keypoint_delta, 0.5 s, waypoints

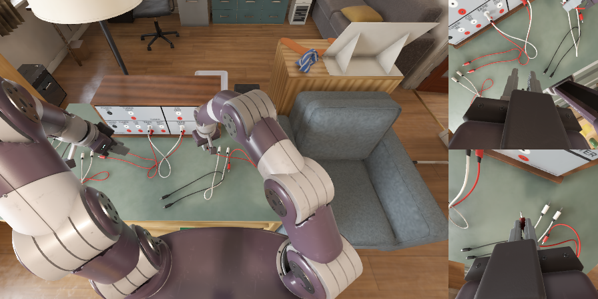R -74 696 485, -7 99 14, 88 0 48, 11. L -338 549 373, 24 92 29, 76 1 -65, 23. Base. Head 0 55. Camera 783, 0 83 56, 100 0 0

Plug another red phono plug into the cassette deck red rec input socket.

R458526510520484572507484545 L500500500
